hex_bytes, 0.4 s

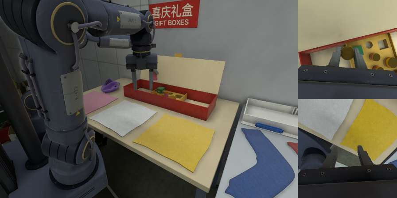R -28 210 549, 0 100 0, 100 0 -3, 50. L 32 270 957, 43 85 31, 59 0 -81, 31. Base. Camera 433, -1 44 90, 100 3 0

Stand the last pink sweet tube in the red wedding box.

7FE8048028008008008BC964BB19138328097BDCB2800800800
